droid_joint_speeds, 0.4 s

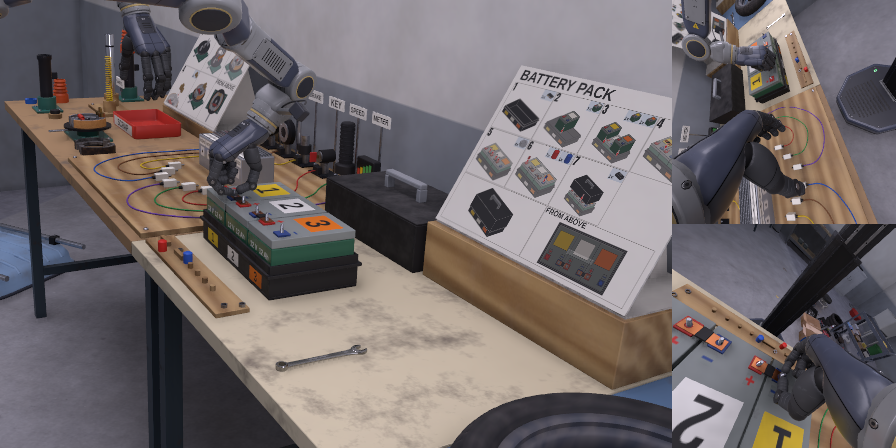R joints -2 76 -126 29 -45 93 29, 480 -79 104, 0 0 -100, -100 9 0, 0, tips 17 34 106, 19 56 108, 7 44 74, -10 41 66, -21 39 59. L joints 68 68 -80 99 85 -88 -47, 420 271 251, -7 25 -97, -25 93 26, 85, tips 15 3 124, 21 -97 125, 4 -97 125, -12 -98 122, -27 -94 107. Torso joints 685. Base. Camera -91 -1344 534, 50 80 -32, 86 -51 6

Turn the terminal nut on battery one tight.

[0.57, 0.05, 0.15, 0.56, 0.26, -0.66, 1.12, 1.00, 0.000, 0.004, 0.002, -0.001, -0.006, -0.001, 0.000, 0.000, -0.009, 0.000, 0.000, -0.009, 0.000, 0.000, -0.008, 0.00, 0.00, 0.00, 0.00, 0.00, 0.00, 0.00, 0.11, 0.000, 0.000, 0.000, 0.000, 0.000, 0.000, 0.000, 0.000, 0.000, 0.000, 0.000, 0.000, 0.000, 0.000, 0.000, 0.000, 0.000, 0.000, 0.000]
